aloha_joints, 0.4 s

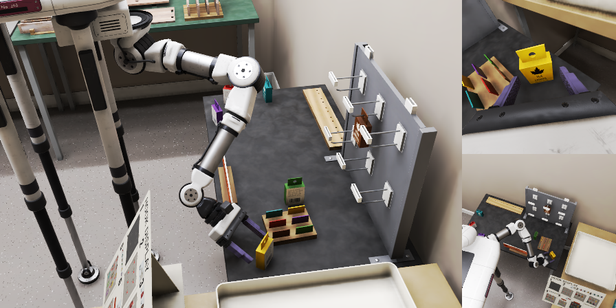R joints 34 91 130 109 -20 -81 51, 447 -531 769, 63 -57 -53, -68 -74 -1, 80. Torso joints 653. Base. Camera 211 -1351 1769, 17 76 -62, 97 -26 -5
[0.595, 1.585, 2.270, 1.894, -0.352, -1.413, 0.890, 0.73, 0.653, 0.000, 0.000, 0.000]

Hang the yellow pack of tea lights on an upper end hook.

[0.588, 1.533, 2.272, 1.785, -0.304, -1.335, 0.924, 0.73, 0.655, 0.000, 0.000, 0.000]
